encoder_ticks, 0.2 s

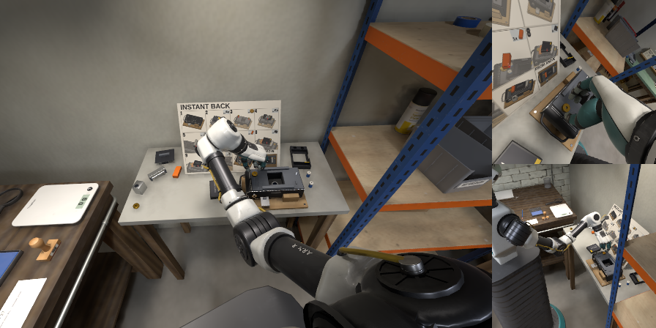R joints 38 -5 67 -43 -108 89, 531 -295 971, 0 0 -100, -15 -99 0, 28, tips 15 25 125, 24 68 125, 7 69 125, -10 40 66, -21 39 60. Torso joints 433. Base. Head -26 46. Camera 66 -38 1537, 63 -30 -72, -44 -90 0
2480,1989,2807,1562,823,3066,28,15,25,125,24,68,125,7,69,125,-10,40,66,-21,39,60,433,0,0,2048,1754,2568

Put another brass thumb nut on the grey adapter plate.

2481,1989,2806,1561,823,3067,28,15,26,125,24,68,125,7,68,125,-10,40,66,-21,39,60,433,0,0,2079,1755,2568
